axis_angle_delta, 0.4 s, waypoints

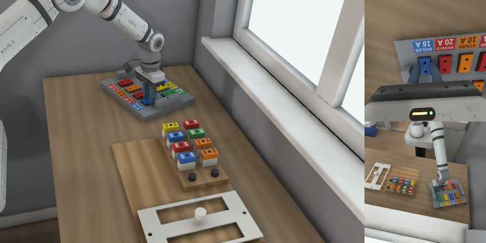R 638 311 37, 1 0 -100, -36 93 0, 27. Camera 309 -837 776, 31 76 -57, 94 -32 7

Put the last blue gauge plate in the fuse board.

position: 0.0 0.0 0.0; rotation: 0.56 -0.61 0.56 0.3; gripper: 4.2
